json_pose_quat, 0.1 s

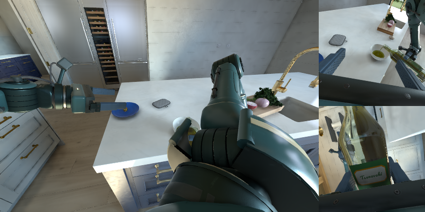R 135 -362 122, 87 48 -1, -1 -1 -100, 62. L 392 -254 294, -31 -89 -33, -95 33 0, 110. Camera 81 -73 472, 48 -69 -54, -82 -57 0
{"right": {"position": [0.135, -0.362, 0.122], "rotation": [0.604, -0.614, 0.360, -0.358], "gripper": 0.062}, "left": {"position": [0.392, -0.254, 0.294], "rotation": [0.471, 0.475, -0.664, 0.334], "gripper": 0.110}}

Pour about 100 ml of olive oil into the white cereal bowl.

{"right": {"position": [0.136, -0.363, 0.121], "rotation": [0.586, -0.630, 0.330, -0.388], "gripper": 0.052}, "left": {"position": [0.391, -0.254, 0.294]}}
